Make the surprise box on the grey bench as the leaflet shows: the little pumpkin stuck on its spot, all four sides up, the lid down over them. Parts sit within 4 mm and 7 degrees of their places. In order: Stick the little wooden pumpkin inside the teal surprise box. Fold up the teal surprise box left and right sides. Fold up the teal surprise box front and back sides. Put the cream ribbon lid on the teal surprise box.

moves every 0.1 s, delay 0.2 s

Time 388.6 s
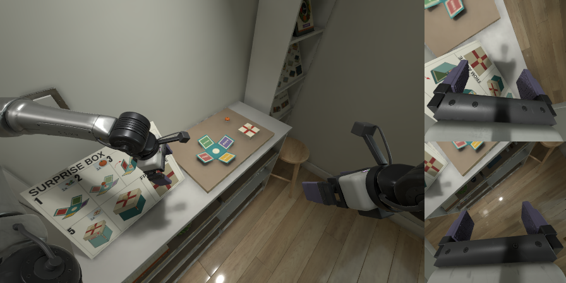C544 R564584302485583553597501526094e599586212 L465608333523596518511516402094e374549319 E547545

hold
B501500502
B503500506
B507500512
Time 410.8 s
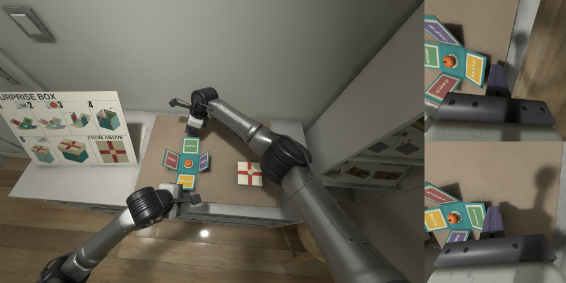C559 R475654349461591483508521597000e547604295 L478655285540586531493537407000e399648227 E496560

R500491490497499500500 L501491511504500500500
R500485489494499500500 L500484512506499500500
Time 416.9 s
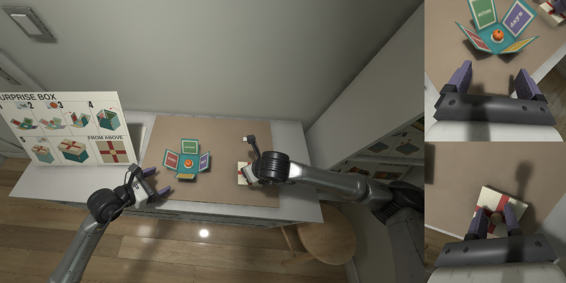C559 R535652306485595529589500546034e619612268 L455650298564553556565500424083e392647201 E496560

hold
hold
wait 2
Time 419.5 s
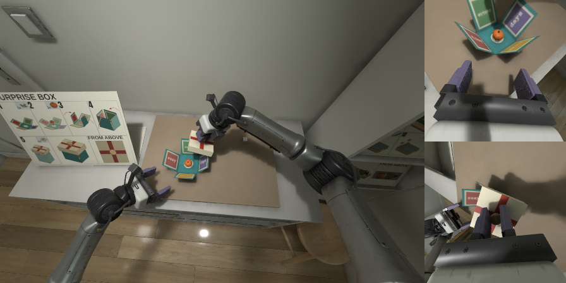C559 R491633332451587499580545539020e581612290 L455650298564553556565500424083e392648201 E496560

L501500501
R500502499499500500500 L504501504
R500505499 L509503507
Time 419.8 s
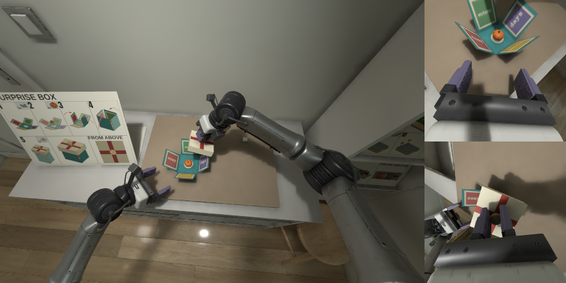C559 R491633332451587499580545539020e581612290 L455650298564553556565500424083e392648201 E496560

R500507500 L513505510
R499508500 L514505512500500500492
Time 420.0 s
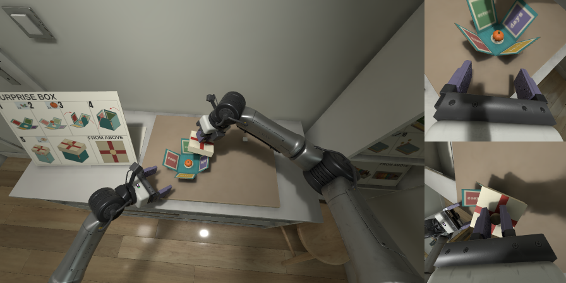C559 R491634332451587499580546539020e581612290 L457651299564553556565500424083e394649203 E496560

R496504497 L511502509
R493500494 L506499505500500500482
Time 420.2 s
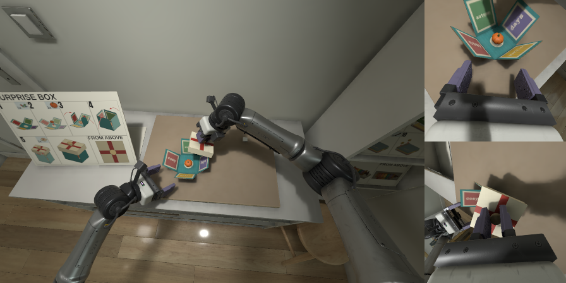C559 R491636332451587499580546539020e581613289 L460652303564553556565500424083e396650205 E496560

R489496490 L504496504
R487494489501500498500 L505495505500500500477
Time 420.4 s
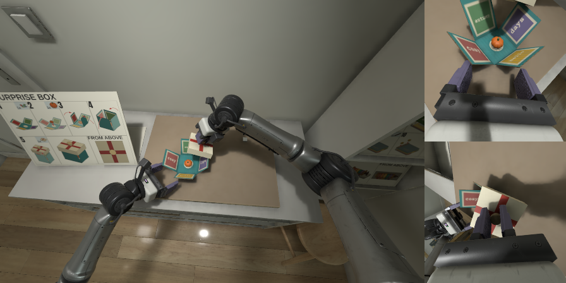C559 R490636331451587499580546539020e580613289 L461652303564553556565500424074e398651207 E496560

R486492488502500497500 L507494506
R485492487503500497500 L508494508500500500490
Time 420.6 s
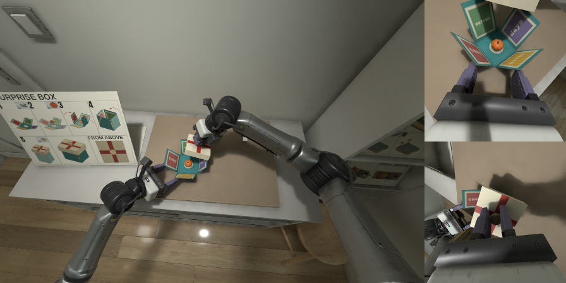C559 R486634328452588500581544539020e579613290 L463650304564553555565500424052e399651209 E496560

R484493486504500496500 L509496508500500500490
R484495486504500495500 L510497508500500500490
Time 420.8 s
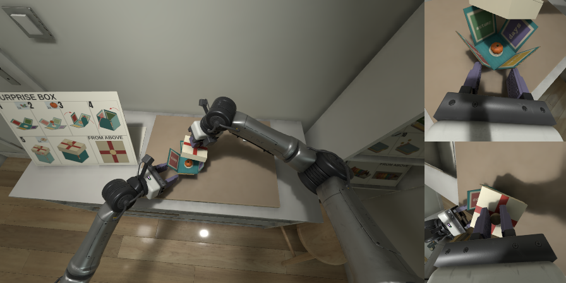C559 R484633326454589501582542540020e576612291 L464649306564553556565500424047e400652211 E496560

R487498488505500493500 L508499507500500500490
R490501491507500492500 L506500505500500500490
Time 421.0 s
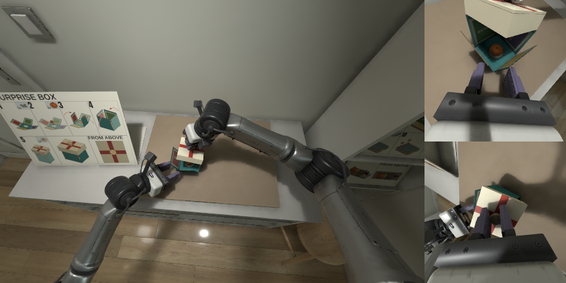C559 R480632323457590504583537541020e574611292 L466649307564553555565500424037e402652213 E496560

R492504494508500491500
R494505495509500490500 L501501500
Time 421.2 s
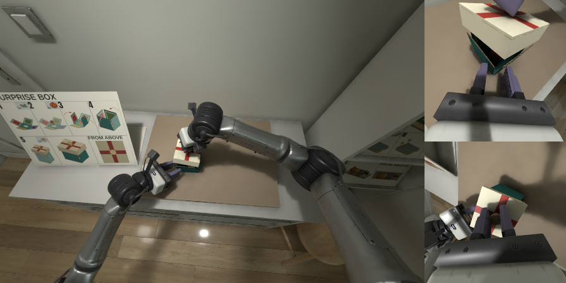C559 R478632321463592509585530543020e571610293 L467649309564553555565500424027e403653215 E496560

R496505496509500490500 L500503500500500500497
R496505497509500489500 L500504500
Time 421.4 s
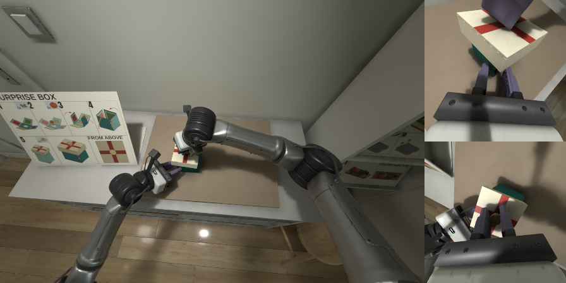C559 R477633320470594515587521545020e568608294 L468649309564553555565500424027e403653215 E496560

R497505497509500490500 L500505500500500500503
R497504498508500491500 L498505499e502502497
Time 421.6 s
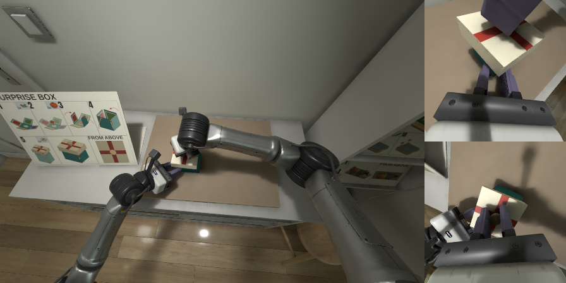C559 R476635319477595521588511546020e565607295 L468650309564553555565500424024e403653214 E496560

R501504500 L495504496
R504503503501500498500 L492503492
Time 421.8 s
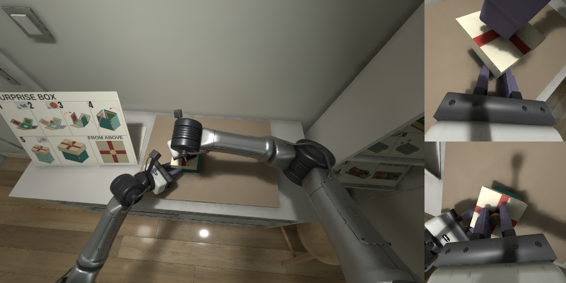C559 R475636318485595528589501546020e563605295 L467651308564553555565500424024e404653214 E496560

R504501503 L486501488
L483499486
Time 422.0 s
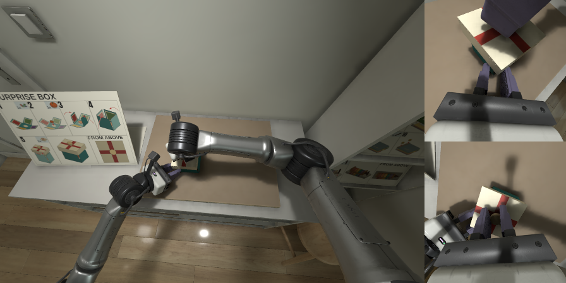C559 R476636319485595528589500546020e563605295 L465651306564553555565500424027e402653212 E496560

L488498490
hold
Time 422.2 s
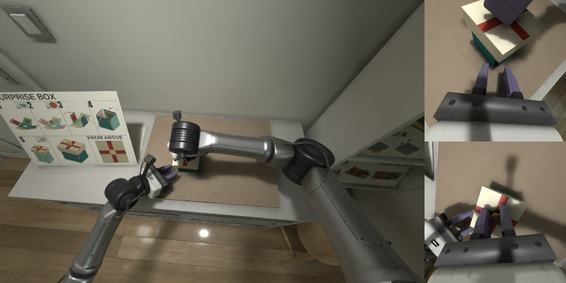C559 R476636319485595528589500546020e563605296 L462651304564553555565500424027e399651208 E496560

R501500501
L501500500
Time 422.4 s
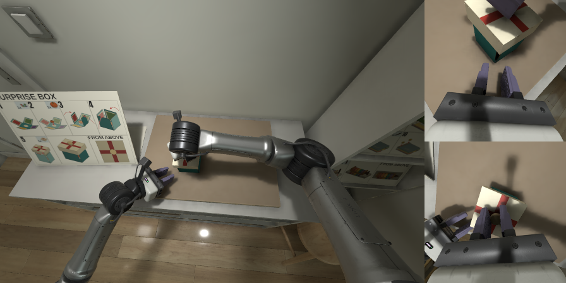C559 R476636319485595528589500546020e563605296 L461651303564553556565500424027e398651207 E496560

hold
hold
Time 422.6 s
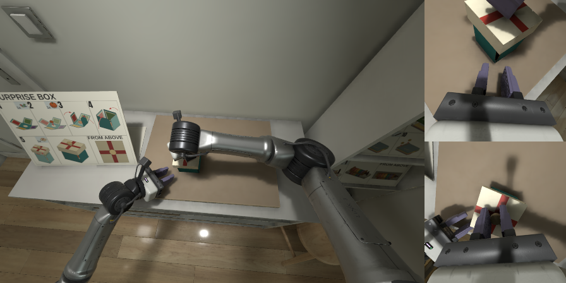C559 R476636319485595528589500546020e563605295 L461651303564553555565500424027e398651207 E496560

R501502501501500501500
R503504501
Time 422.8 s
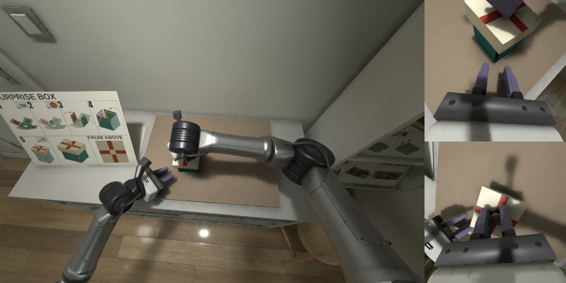C559 R476636319485595528589500546020e563605296 L461651303564553555565500424027e398651207 E496560

R504505502
R503505502501500500500
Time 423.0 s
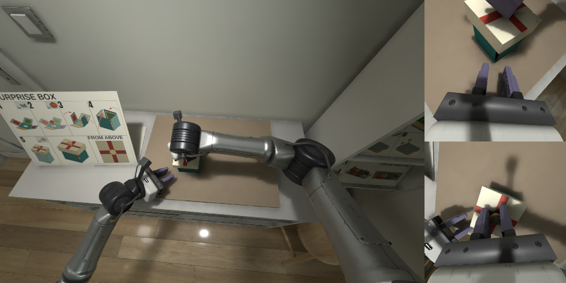C559 R477637320485594529589500546020e564606295 L461651303564553555565500424027e398651207 E496560

R502504501
R501503500
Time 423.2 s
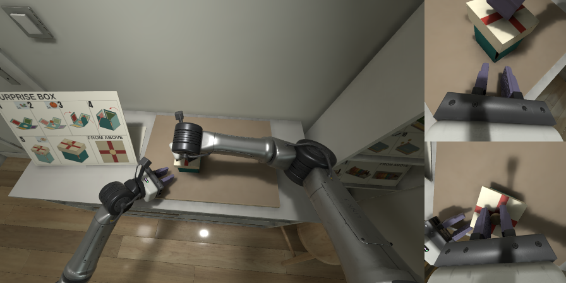C559 R478638320485594529589500546020e565606295 L461651303564553555565500424027e398651207 E496560

R500502500
hold
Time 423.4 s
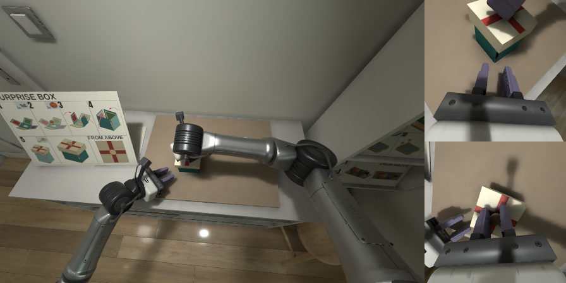C559 R478638320484594530589500546020e565607295 L461651303564553555565500424027e398651207 E496560

hold
R500501500
R500500500500500500522
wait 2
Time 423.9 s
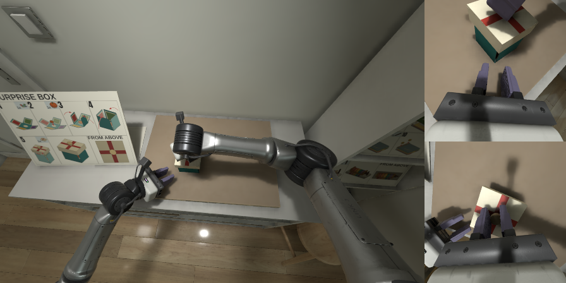C559 R478638320484594530589500546020e565606295 L461651303564553555565500424027e398651207 E496560

hold
hold
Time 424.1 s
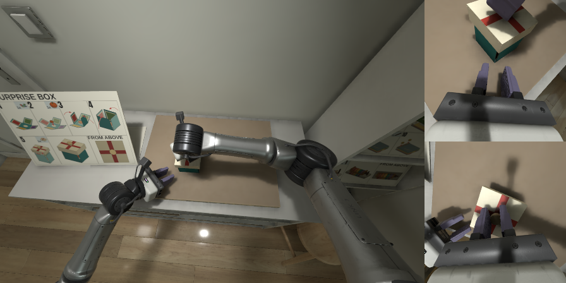C559 R478638320484594530589500546033e565606295 L461651303564553555565500424027e398651207 E496560

hold
R500499499
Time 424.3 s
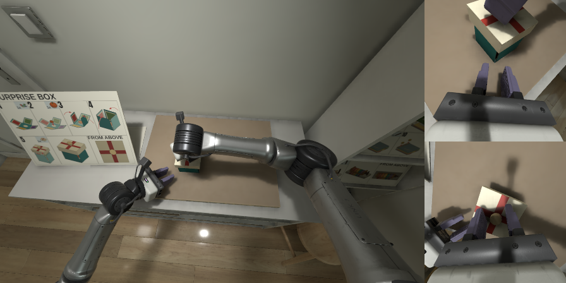C559 R478638320484594530589500546042e565606295 L461651303564553555565500424027e398651207 E496560

R501494498 L498497498
R502486496 L495494496
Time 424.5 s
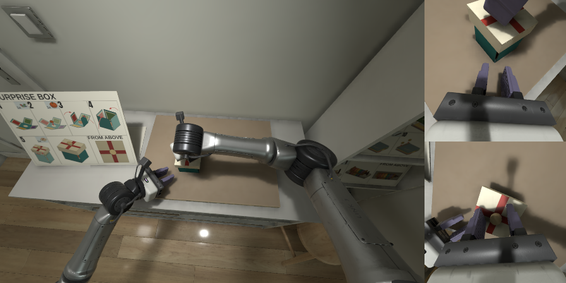C559 R478638320484594530589500546042e565606295 L461651303564553555565500424027e398651207 E496560

R504474493 L491488492
R506463490 L487483489
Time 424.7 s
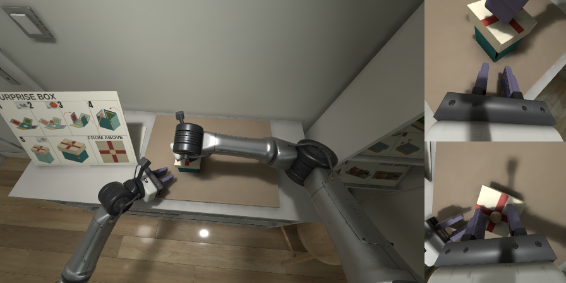C559 R478635319484594530589500546042e565605295 L460649302564553555565500424027e397650207 E496560

R506457489 L485480488
R505458490 L486481488
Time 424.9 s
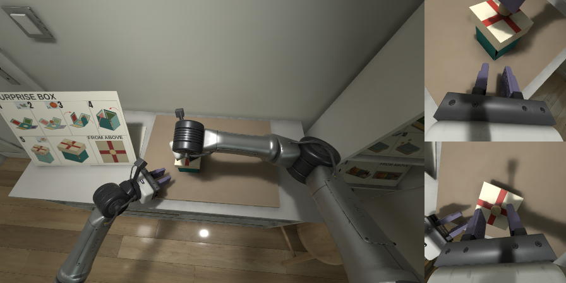C559 R480625316484594530589500546042e566602297 L457645299564553556565500424027e394649205 E496560

R504468492 L489486491
R503480495e501482505 L493492495
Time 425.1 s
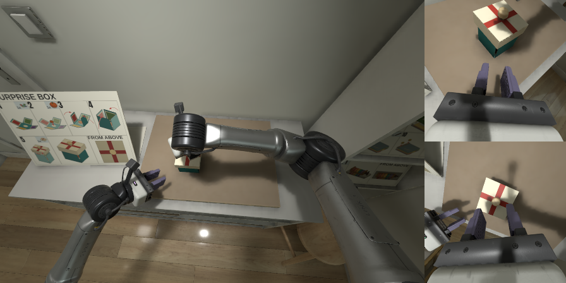C559 R481617314484594530589500546042e566598298 L454641297564553556565500424027e391647203 E496560

R501491498e502486504 L497496498
R501497500
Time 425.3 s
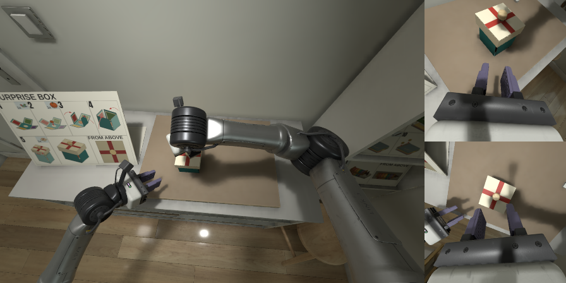C559 R481614314484594530589500546042e567594299 L453640296564553555565500424027e389645203 E496560

L500500500
hold
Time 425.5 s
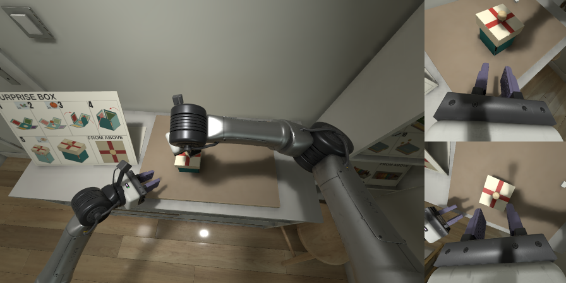C559 R481613314484594530589500546042e567593300 L452639296564553555565500424027e388645202 E496560

hold
hold
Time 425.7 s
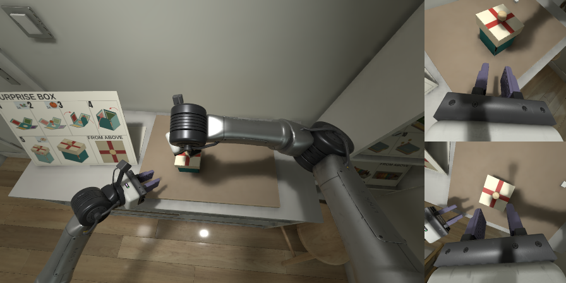C559 R481613314484594530589500546042e567593300 L452639296564553555565500424027e388645203 E496560

hold
hold
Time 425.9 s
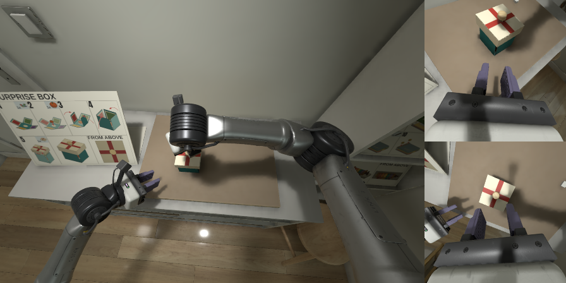C559 R481613314484594530589500546042e567593300 L452639296564553555565500424027e388645202 E496560

hold
hold
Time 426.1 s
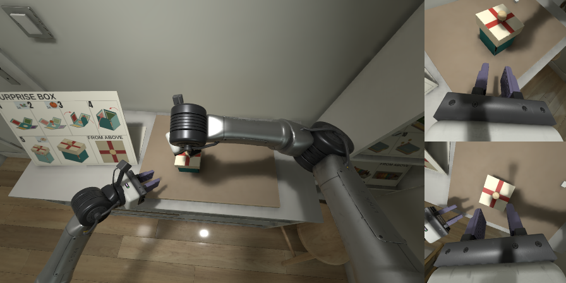C559 R481613314484594530589500546042e567593300 L452639296564553555565500424027e388645202 E496560

hold
hold
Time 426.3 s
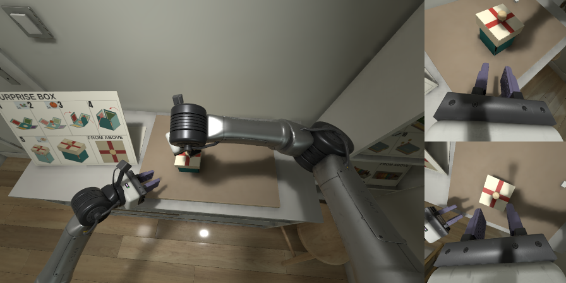C559 R481613314484594530589500546042e567593300 L452639296564553555565500424027e388645202 E496560

done
